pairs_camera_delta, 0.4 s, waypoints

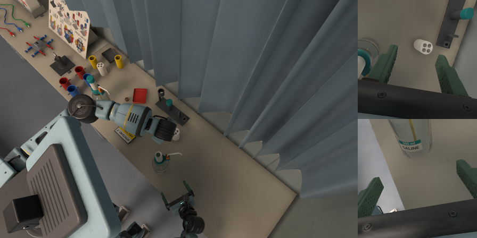R -24 342 1162, -41 -48 78, 88 -43 21, 110. L -74 53 1087, -12 6 99, 61 -78 12, 58. Base. Camera 1282, 1 -42 -91

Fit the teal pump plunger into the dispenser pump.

R: position x=+0 y=+0 z=+1 rotation rx=+0.0 ry=-0.1 rz=+0.0 | L: position x=-3 y=-66 z=+100 rotation rx=+15.9 ry=+3.0 rz=+29.9 | base forward=+0 left=-1 turn_left=+0.0
